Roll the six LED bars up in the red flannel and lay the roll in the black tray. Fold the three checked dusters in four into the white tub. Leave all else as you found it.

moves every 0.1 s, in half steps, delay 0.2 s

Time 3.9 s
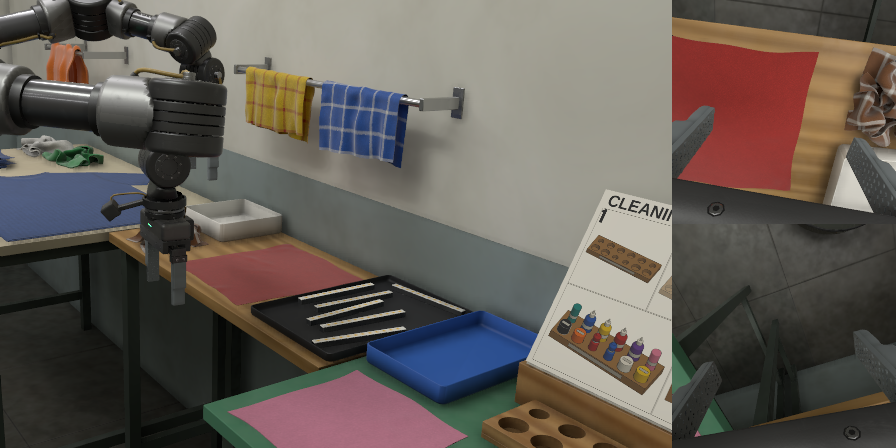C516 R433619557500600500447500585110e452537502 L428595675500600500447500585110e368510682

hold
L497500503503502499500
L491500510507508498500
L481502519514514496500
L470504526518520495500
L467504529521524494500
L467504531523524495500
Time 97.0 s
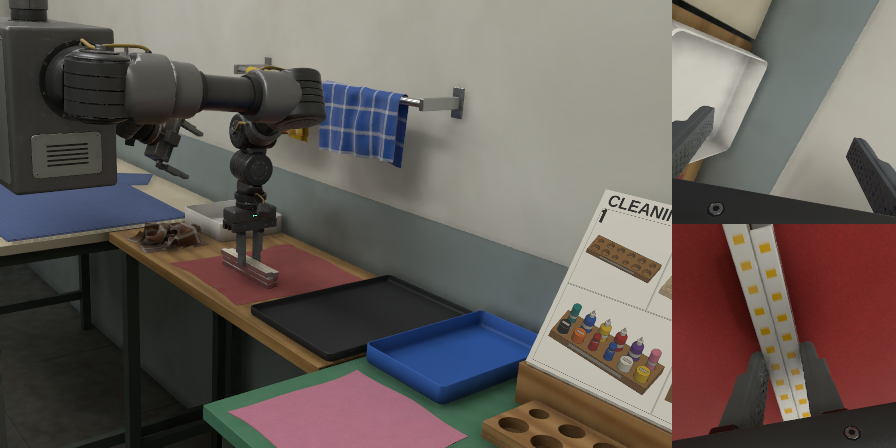C516 R457642664500600500422500438027e482543618 L410601755561550561522415547110e317537756

R500500500
hold
hold
R500490500 L502504488496504505500
R500480500 L501510477492508510494
R500468500 L501514465490512518500
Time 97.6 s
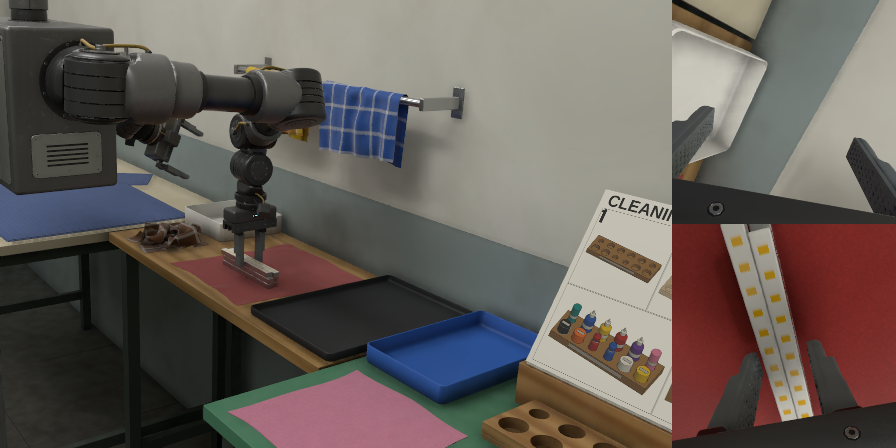C516 R457641664500600500422500438038e482543618 L410601755561551560523415548110e319536756

R501464498 L498522455486514523491
R498464499 L498524447485516527500
R501472498 L500528441483514526491e576464491
R499484497 L503528432483512526500e595470487
R501494492502500501497 L506532422481508527491e615464476
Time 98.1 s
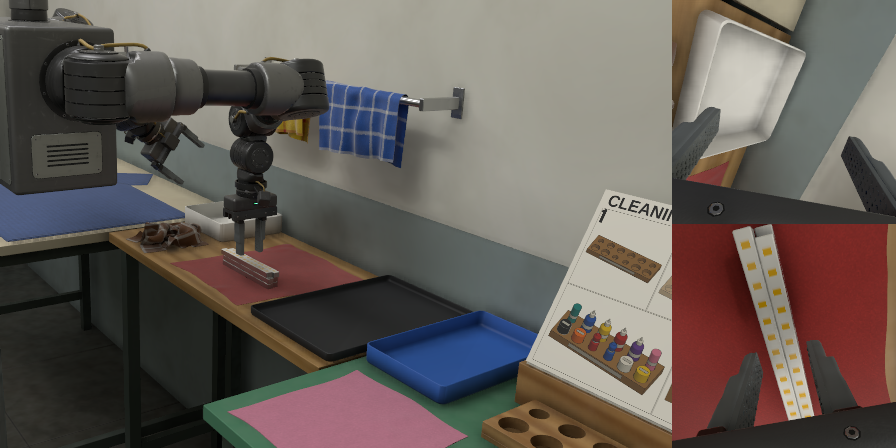C516 R457634664500600500422500438038e483538617 L410606744558567547543426552092e334525755

R501500484 L512532411482506528500
R504500474500500500496 L518532401482506528490
R504502463 L520534387482506528500
R502502456 L521536383482504530492
R501502452 L523538379482504530500
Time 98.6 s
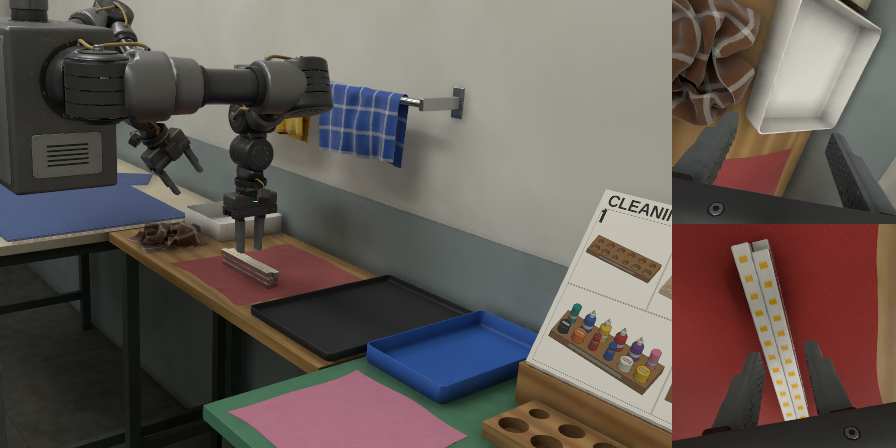C516 R457633660500600500422500438033e486538613 L413614722544584533560446559073e365518746

R502502450500500500497 L526538380481506527490
R500504448 L526540382481506527500e591516433
R498504449 L526542387481506527491e580522436
R495504452 L526542395481506527500e567528442
R496506454 L525542405481506525493
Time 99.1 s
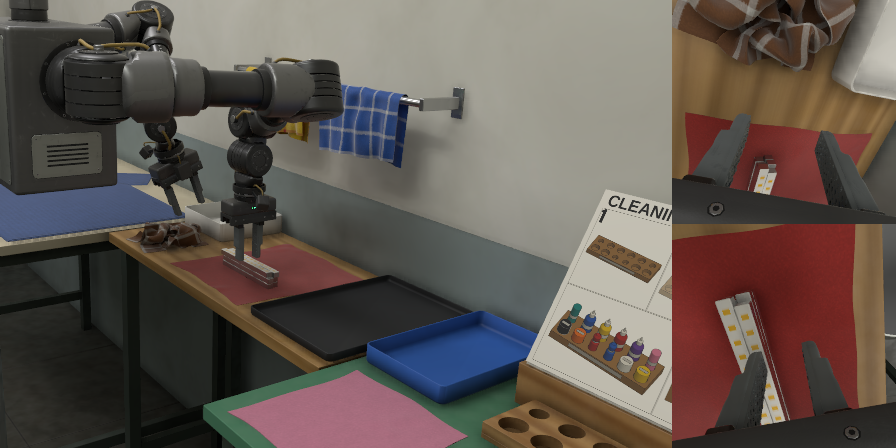C516 R457634648500600501422501438030e491538605 L419623694523596518573471562045e391521729

R494506460 L522540421482504524500
R492510468499500502497 L519542435485504520496
R488516473 L517542449489502515500
R487524475e502516492 L515544454492502510495
R487530475e499520497 L515546461494500506500
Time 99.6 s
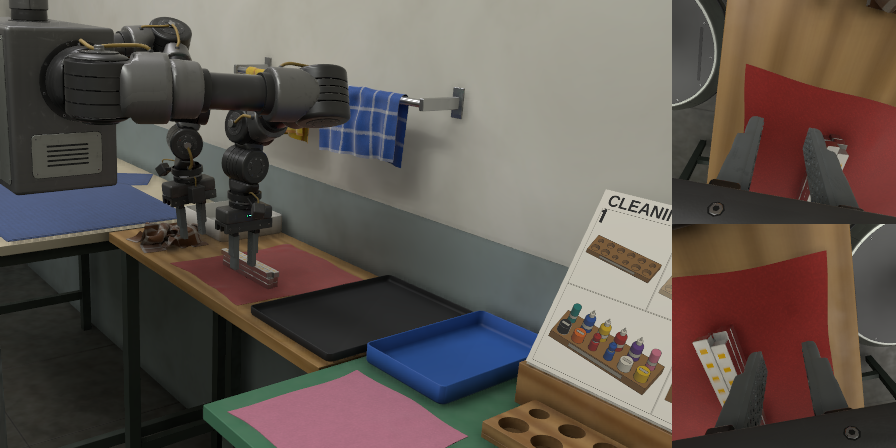C516 R455637638500600500422500438027e494541599 L424635674504600504578494562029e402530719

R487534477 L513546466494500504500
R488530484 L509536478494500504500
R490522491 L507524485497500503500
R496512494 L504512495
hold
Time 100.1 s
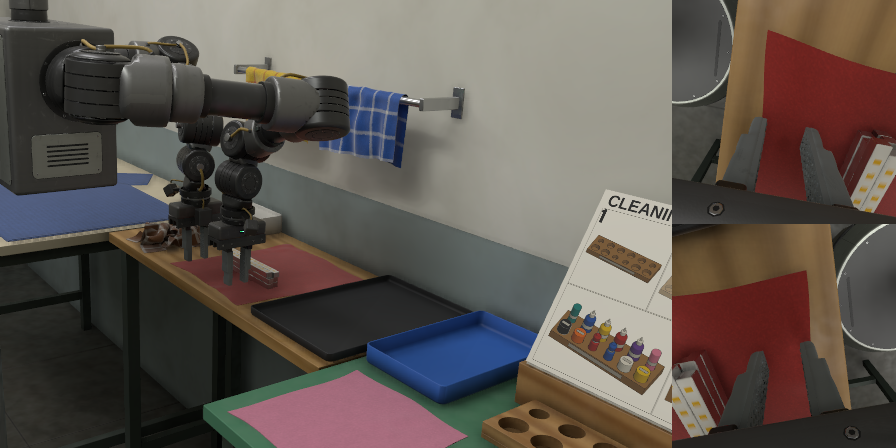C516 R453643634499600500422500438027e494546599 L427643668500600500578500562029e405539714

R500500500 L500500500500500500500
hold
L500500500
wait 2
R500502500 L500502500
R500506500 L500506500
R498510499501500498500 L500510500
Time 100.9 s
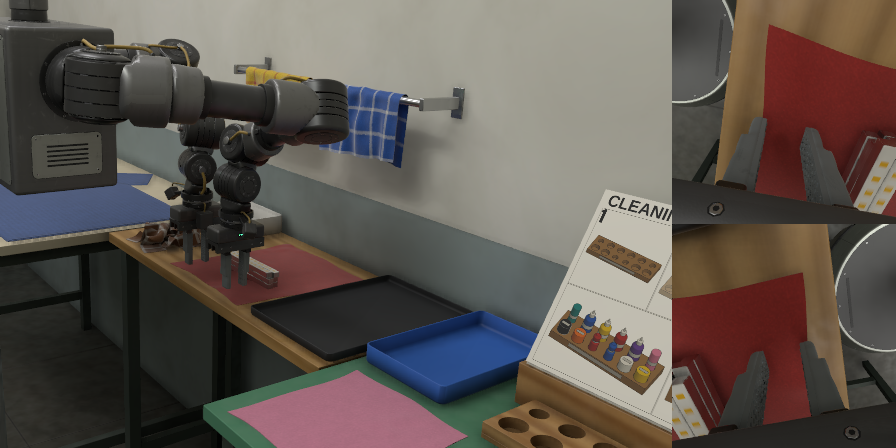C516 R453644634499600500422500438027e493546599 L427644668500600500578500562029e406540714

R499514497 L500514500
R499514497 L499516502
R499514497 L497516501
R498510499 L498512499
R498508499 L498508499
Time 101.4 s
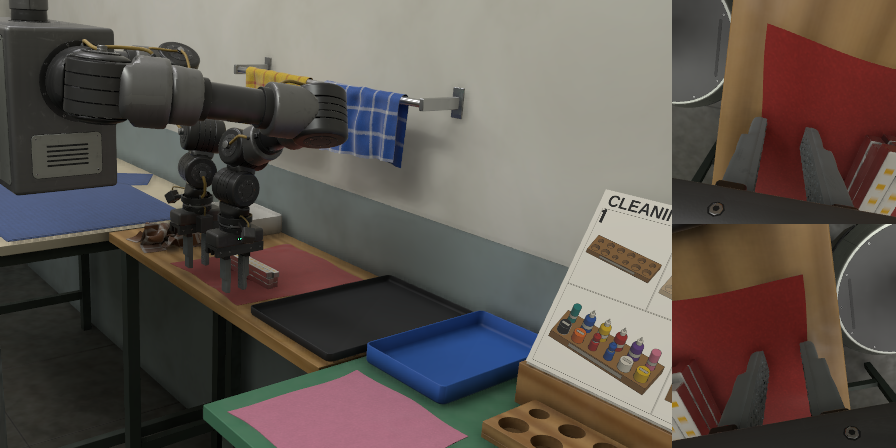C516 R452646634500600500422500438027e493549599 L427646668500600500578500562029e406543714

hold
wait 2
R500500500
R500502500 L500502500
R500504500 L500504500
R500504500 L500504500
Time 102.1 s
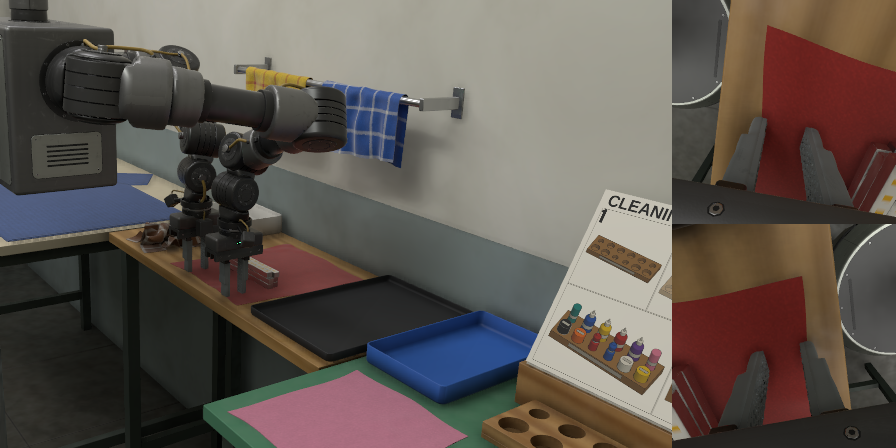C516 R452648634500600501422501438027e493550599 L427648668500600500578500562029e406544714

R500504500 L500504500
R500506500 L500506500500500500497
R500506500500500500496 L500504500500500500494
R501504503 L502504501
R503504503500500500491 L503504503500500500495
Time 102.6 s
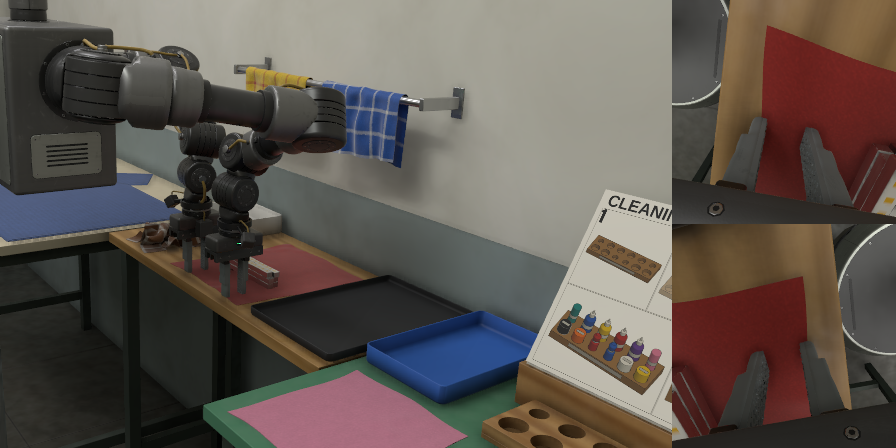C516 R452648634500600501422501438027e493550599 L427648668500600500578500562024e406544713

L505504504
R505504504500502500495 L505504504500500500495
R505504504 L505504504
R507504504500500500496 L505504504500498500495
L504504506
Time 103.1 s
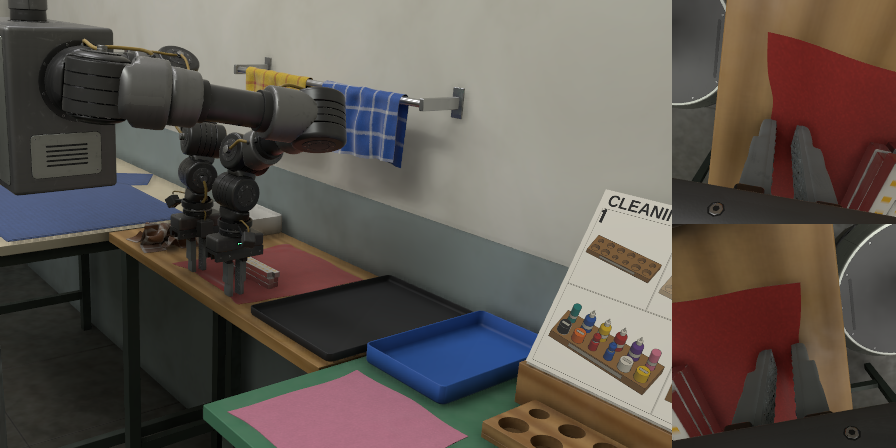C516 R453648634500600500421500438014e493550599 L427648668500600500579500562015e406544714

R505504504501500498496 L504504506500500500497
R505504504 L504504506
R505504504 L505504504500500500495
R505506504 L505504504
R506504502 L505504504
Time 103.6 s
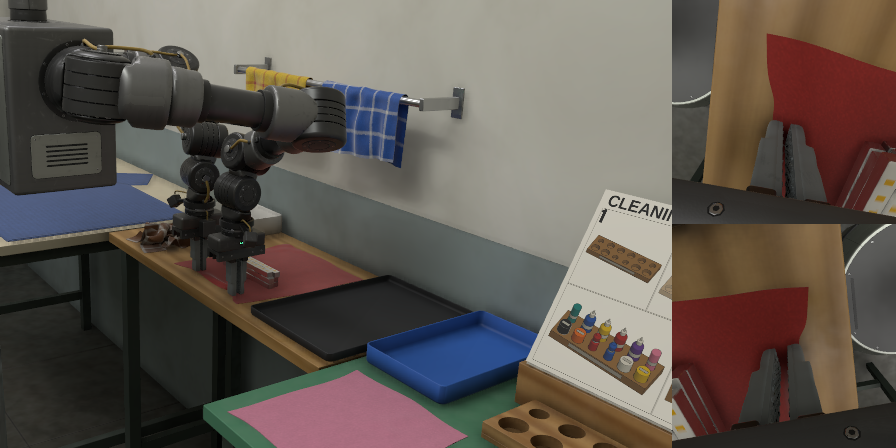C516 R453648635501600501422501438008e493550599 L428648669500600500578500562000e405544714

R506504502
L501506503
hold
L499504502
hold
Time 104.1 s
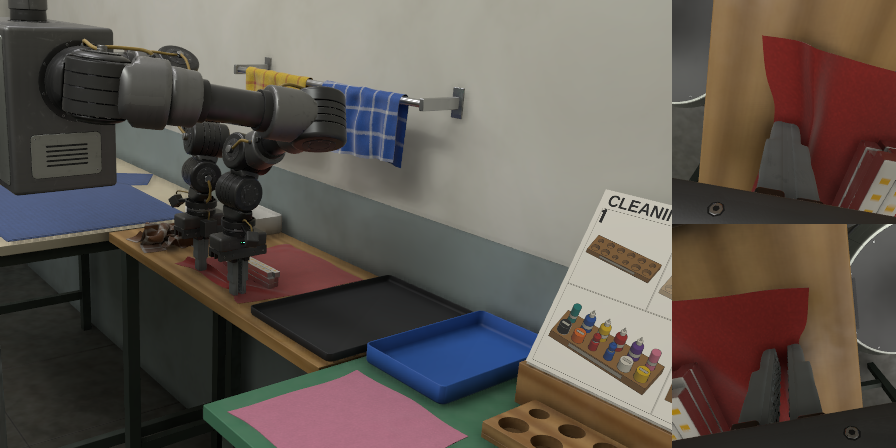C516 R454648635501600501422501438008e493550599 L429648669500600500578500562000e405544714

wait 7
R501504498
R495504496 L494504498
R492504493 L491504495
R490504491 L488504492
R490504491 L488504492
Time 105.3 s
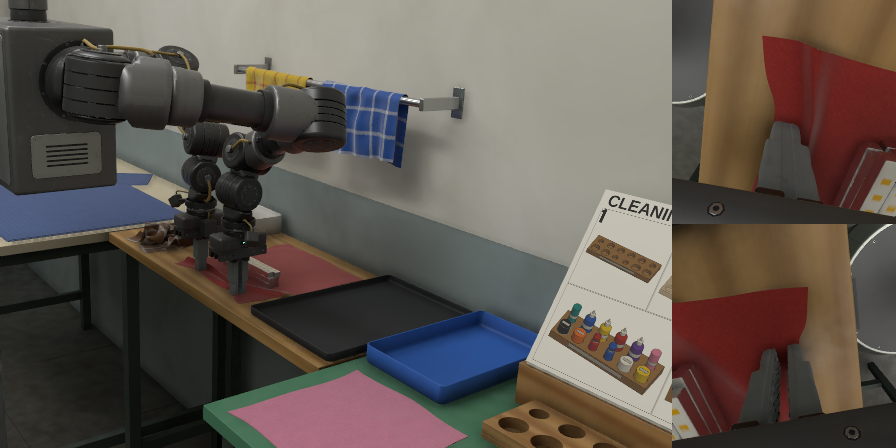C516 R454648635501600501421501438008e493550599 L429648669500600500578500562000e405544714

R489504490 L488502492
R489504490 L488502492
R489504490 L488504492
R490504491 L490504492
hold
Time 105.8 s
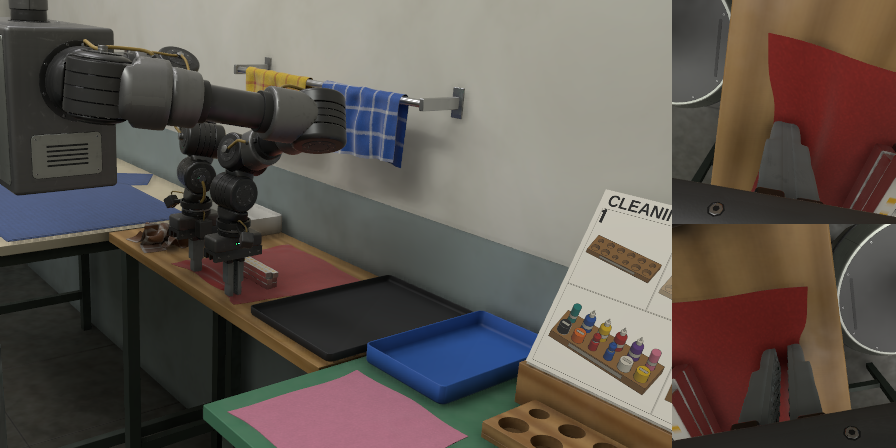C516 R451648633501600501422501438008e493551599 L426648667500600500578500562000e405545714

hold
hold
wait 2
R499492497497500501500 L497492497500500500510
R497480495497498501508 L495480496500502500513
R499474497498490499500 L497474497502508501500
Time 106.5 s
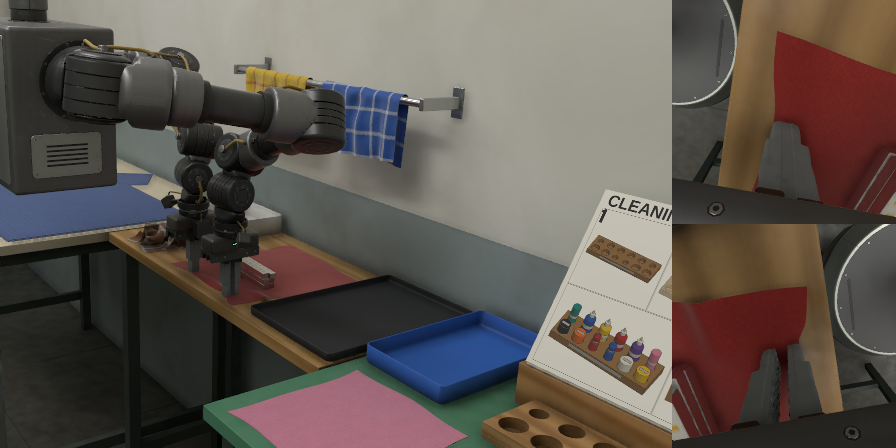C516 R450648632501600501421501438008e493551599 L425648667500600500578500562000e406545713

R499476496499482497515 L496476499503518499511
R499482497501474498500 L496482499504526499500
R499488497501468496503 L496486501505532497503
R501492496500466494500 L495490503507536498500
R503492497500464494503 L495492503507536498505
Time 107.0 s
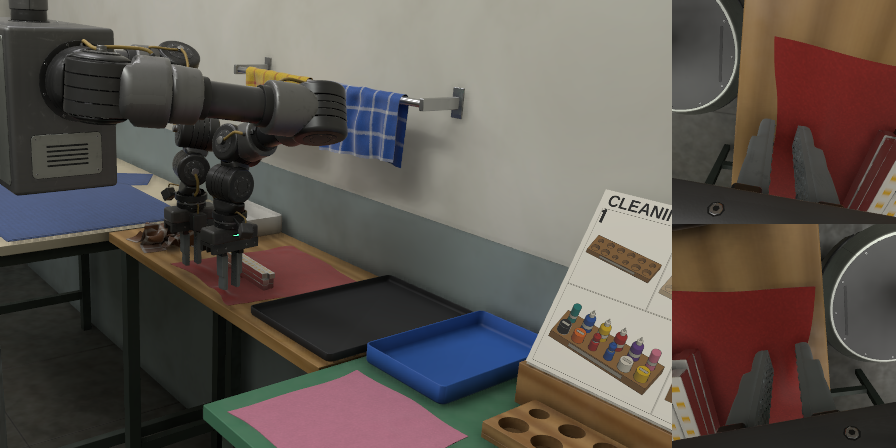C516 R450643632501600500430501428023e493547600 L424643666501600502585498552020e407540712

R504492495500464494500 L494494504505536497500
R504494495502464494504 L494494506505536497504e506480494
R502496494502464494500 L493494508505536497500e504480495
R502496494502464494504 L492494506507536498504
R504496495500464494500e495488509 L492496506507536498500
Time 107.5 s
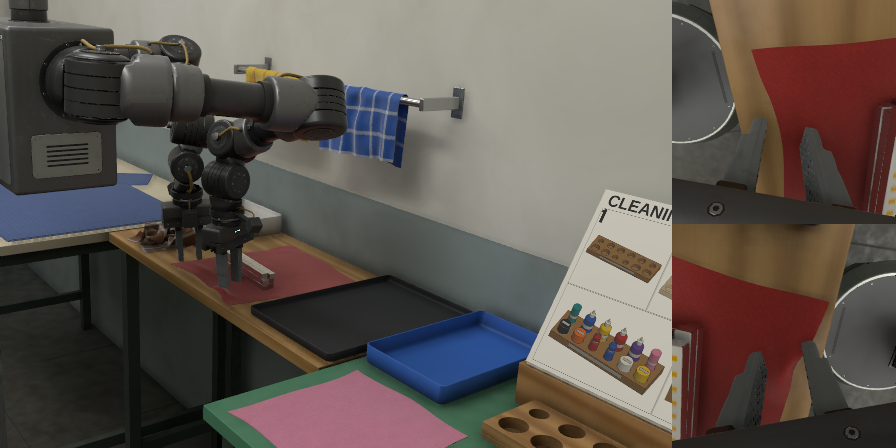C516 R451641631506600502455505411030e492545601 L423641667504600506597494524029e408536711

R504496495500464494503 L494496506507536498504
R504496495502464494500 L493498508505536497500
R502498494502464494504 L493498508505536497504
R504498495502464494500 L493498508505534497500
R504498495500464494504 L494498506507536498504
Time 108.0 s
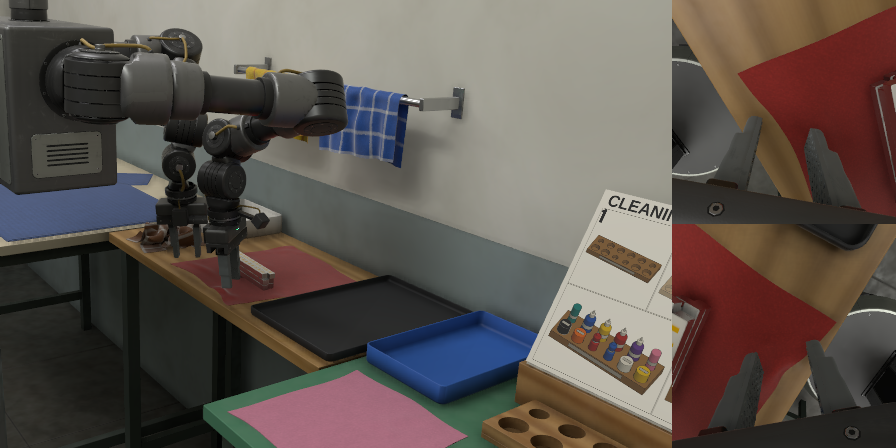C516 R452640629510599506483507402041e492543601 L421641669508599509599492494041e408534710

R504498495500464494500 L494500506507536498500
R503500497502464492500 L494500506507536498500
R501502496501464492500 L494500506507534498500
R501502496499464491504 L496502505509536499504
R503504497499466491500 L497504503508536501500
